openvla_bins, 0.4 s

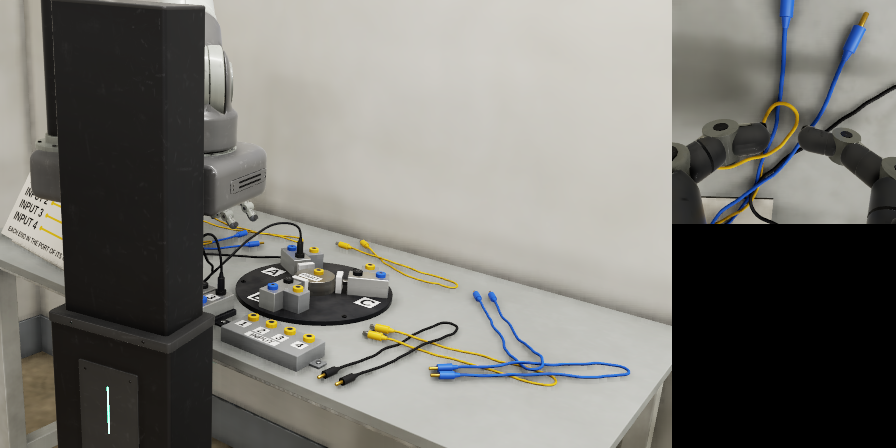R -306 -21 1901, 4 94 33, 75 19 -63, 22, tips 0 -24 158, 30 125 157, 0 22 160, -30 124 158. Base. Camera 636, 6 -95 -30

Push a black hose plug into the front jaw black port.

133 157 127 108 68 121 30 128 130 127 128 126 130 128 124 126 128 127 128 128 128 128
